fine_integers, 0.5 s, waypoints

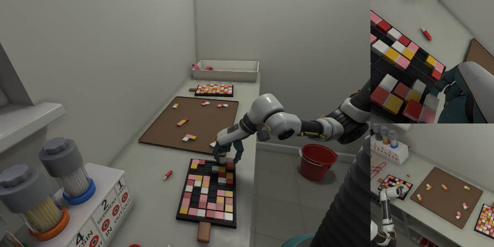R 428 -329 47, 2 0 -100, 88 -47 2, 27, tips 15 18 124, 15 75 125, 6 45 63, -10 43 56, -22 41 51. Base. Camera 678 130 526, -20 -82 -53, -96 28 -7
42770,-32872,4691,26833,16199,300,2677,1465,1810,12383,1495,7474,12514,645,4501,6256,-995,4316,5575,-2167,4144,5112,0,0,0

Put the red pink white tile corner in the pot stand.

42745,-32765,4144,26880,15911,264,1132,1508,2954,12205,1616,6319,12316,646,4503,6247,-1008,4346,5548,-2098,4058,5185,-12,-31,0
